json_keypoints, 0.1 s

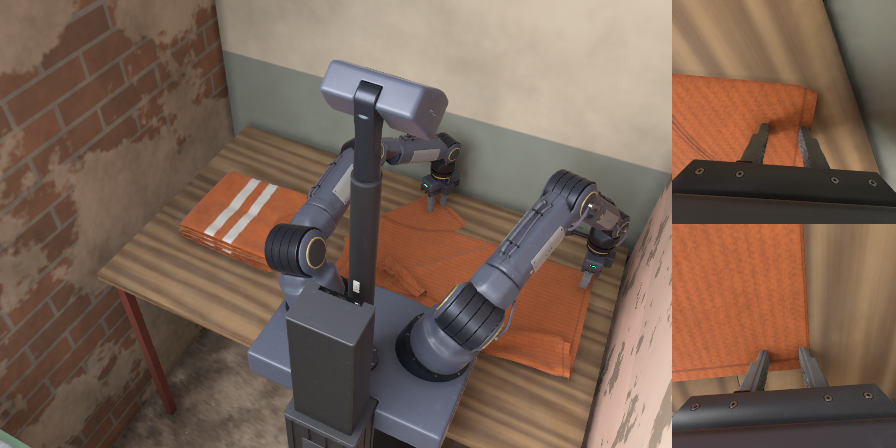R 563 -417 14, 0 0 -100, 100 0 0, 39. L 656 52 15, 0 0 -100, 84 -54 0, 39. Base. Camera -728 -302 1340, 63 32 -71, 45 -89 0
{"right": {"points": [563.6, -416.8, 134.4, 533.5, -417.2, 14.6, 592.6, -417.2, 14.3]}, "left": {"points": [655.6, 51.8, 134.8, 680.7, 36.0, 14.9, 631.3, 67.5, 14.7]}, "base": [0.0, 0.0, 0.000]}

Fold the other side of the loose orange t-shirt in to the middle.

{"right": {"points": [562.8, -416.2, 130.5, 532.6, -416.5, 10.7, 591.8, -416.6, 10.4]}, "left": {"points": [655.0, 52.4, 131.1, 680.1, 36.6, 11.1, 630.6, 68.1, 11.0]}, "base": [-0.1, 0.0, 0.000]}
